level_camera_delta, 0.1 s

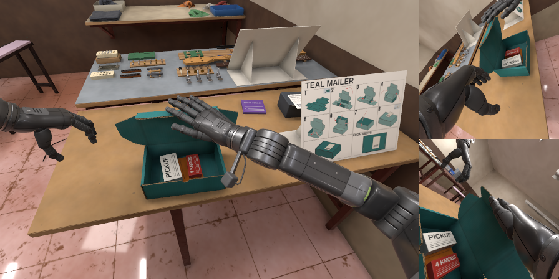R -40 381 423, -44 71 55, -68 -66 30, 30, tips 56 104 74, 27 143 97, 5 154 102, -18 145 97, -40 123 85. L -337 374 360, 8 99 8, -71 11 -69, 67, tips 15 -6 124, 21 -88 126, 4 -88 125, -12 -88 122, -28 -91 109. Base. Head -10 40. Camera 1356, 1 69 72, 100 -1 0

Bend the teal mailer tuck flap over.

R501525510520500503498t500500500i499496505m499500500r500500500l500501499 L500500500500500500499t500500500i500500500m500499501r500500500l500499500 B500500500
